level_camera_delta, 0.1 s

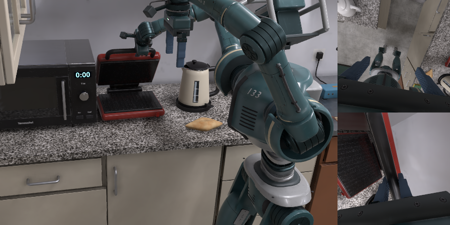R -112 604 1837, -22 66 72, -18 -75 64, 22. L 36 389 1158, 0 100 0, -24 0 97, 110. Camera 915, 2 44 90, 100 -5 0

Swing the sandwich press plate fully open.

R486473546512501504497 L500500500
